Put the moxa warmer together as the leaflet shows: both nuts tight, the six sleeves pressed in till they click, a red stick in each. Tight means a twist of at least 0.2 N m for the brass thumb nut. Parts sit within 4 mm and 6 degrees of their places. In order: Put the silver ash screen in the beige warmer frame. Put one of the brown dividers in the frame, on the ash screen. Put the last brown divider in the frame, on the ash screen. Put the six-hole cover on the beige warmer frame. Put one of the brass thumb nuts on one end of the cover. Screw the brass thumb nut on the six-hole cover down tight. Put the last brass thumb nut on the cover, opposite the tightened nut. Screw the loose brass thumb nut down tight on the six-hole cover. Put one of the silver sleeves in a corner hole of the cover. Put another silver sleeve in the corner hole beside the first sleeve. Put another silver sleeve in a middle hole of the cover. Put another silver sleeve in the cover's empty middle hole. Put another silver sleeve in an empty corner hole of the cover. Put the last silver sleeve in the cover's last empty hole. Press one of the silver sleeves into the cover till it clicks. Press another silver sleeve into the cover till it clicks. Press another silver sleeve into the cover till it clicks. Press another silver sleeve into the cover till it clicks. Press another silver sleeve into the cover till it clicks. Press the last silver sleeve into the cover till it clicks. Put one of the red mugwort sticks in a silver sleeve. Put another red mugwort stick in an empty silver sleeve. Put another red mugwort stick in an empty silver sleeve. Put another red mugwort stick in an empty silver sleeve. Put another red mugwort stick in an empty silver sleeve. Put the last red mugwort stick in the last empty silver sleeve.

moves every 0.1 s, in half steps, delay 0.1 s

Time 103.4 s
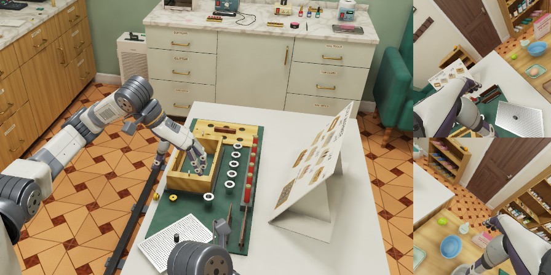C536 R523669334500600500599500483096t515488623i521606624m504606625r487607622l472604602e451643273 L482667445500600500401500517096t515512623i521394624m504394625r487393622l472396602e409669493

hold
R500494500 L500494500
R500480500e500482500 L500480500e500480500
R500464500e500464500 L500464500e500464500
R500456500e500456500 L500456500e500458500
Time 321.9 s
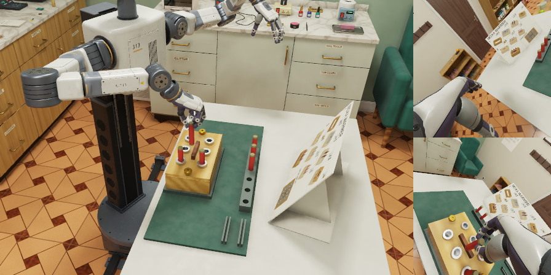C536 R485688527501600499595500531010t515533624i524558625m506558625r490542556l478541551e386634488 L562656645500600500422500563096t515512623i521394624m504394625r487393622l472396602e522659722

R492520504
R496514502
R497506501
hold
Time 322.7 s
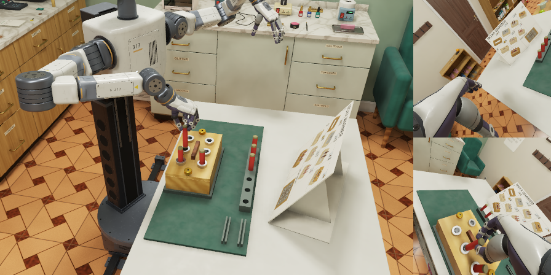C536 R483692528500600500595500532010t515533624i524558625m506558625r490542556l478542551e385636487 L563657645500600500422500562096t515512623i521394624m504394625r487393622l472396602e522659722

R501512503
R500516500
R500518500
R500516500
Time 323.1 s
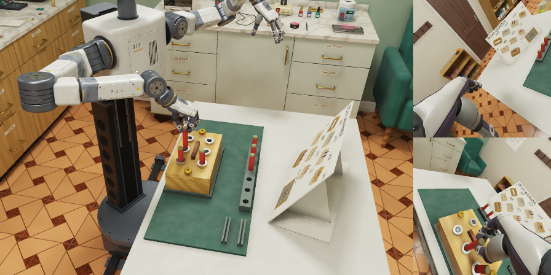C536 R483695529500600500595500532010t515533624i524558625m506558625r490542556l478542551e386637487 L563657645500600500422500562096t515512623i521394624m504394625r487393622l472396602e522659722

hold
hold
hold
R500516500
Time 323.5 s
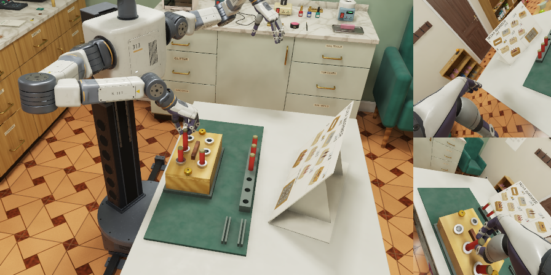C536 R483696529500600500595500532010t515533624i524558625m506558625r490542556l478542551e386637487 L563657645500600500422500562096t515512623i521394624m504394625r487393622l472396602e522659722

R498532499e501506498
R498534499e501506498
R500524500e501504498
R502512501
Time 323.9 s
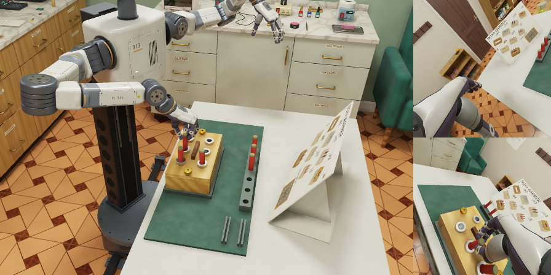C536 R483702529500600500595500532010t515533624i524558625m506558625r490542556l478542551e387639487 L563657645500600500422500563096t515512623i521394624m504394625r487393622l472396602e522659722

hold
R500500500
hold
Rt500508498i499496499m500496499
Rt500503500i500499500m500499500
R500498500t500499500i500501500m500501500
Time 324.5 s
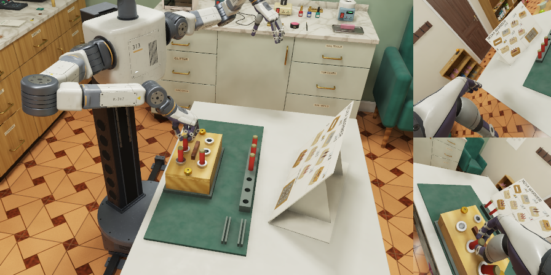C536 R483702529500600500595500532010t515533624i524559625m506559625r490542556l478542551e387639487 L563657645500600500422500562096t515512623i521394624m504394625r487393622l472396602e522659722

Rt500497500i500503500m500503500
R500494500t500495500i500505500m500505500
R500472500t500491500i500510500m500510500r500500503l500499504
R503452499t500494500i500508500m500508500r500499504l500499503
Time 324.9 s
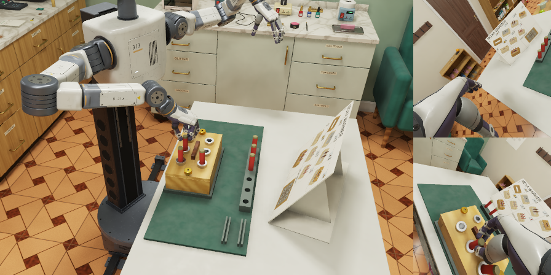C536 R483702529500600500595500532016t515530624i524561625m506561625r490542556l478542551e387639487 L563657645500600500422500562096t515512623i521394624m504394625r487393622l472396602e522659722

R526458498t500497500i500505500m500505500r500498507l501498506
R553476492r500500504l501499503
R581494487r500500504l500500503
R599502485r500500502l500500502e588488501
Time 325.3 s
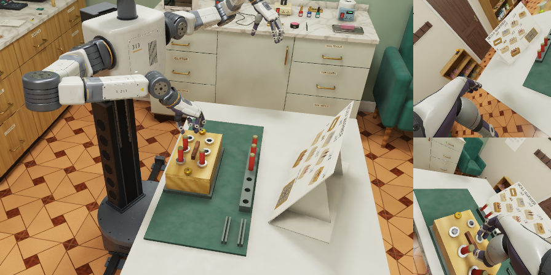C536 R490694528500600500595500532029t515525624i524569625m506569625r490541562l478540557e396635487 L562656646500600500422500562096t515512623i521394624m504394625r487393622l472396602e522659722

R605506487r500500502l501499502e596492507
R604508485r500500502l501499502e593500512
R601510486m501500500e593510516
R602514484r500499501e588514520
